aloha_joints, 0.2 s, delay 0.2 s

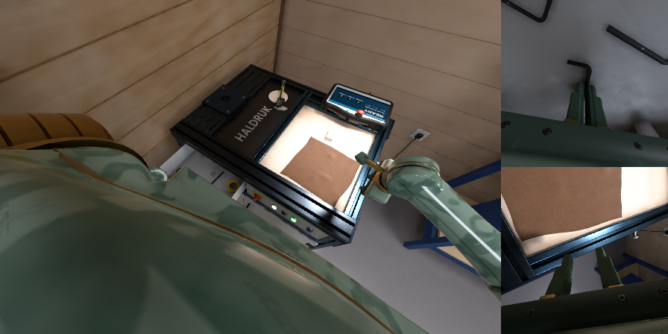R joints 50 35 -69 106 65 -99 6, 479 -149 1022, 42 0 -91, 91 -2 42, 33. L joints -36 23 19 91 54 -73 -16, 101 471 775, 0 0 -100, -29 -96 0, 5. Torso joints 499. Base. Head 34 60. Camera 79 38 1519, 41 28 -87, 57 -82 0
[-0.632, 0.402, 0.338, 1.584, 0.951, -1.281, -0.286, 0.04, 0.876, 0.609, -1.207, 1.851, 1.128, -1.730, 0.101, 0.30, 0.499, 0.000, 0.000, 0.000, 0.602, 1.050]

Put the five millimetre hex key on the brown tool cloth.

[-0.715, 0.419, 0.403, 1.782, 1.028, -1.436, -0.172, 0.00, 0.877, 0.609, -1.207, 1.853, 1.131, -1.733, 0.103, 0.30, 0.498, 0.000, 0.000, 0.000, 0.601, 1.050]
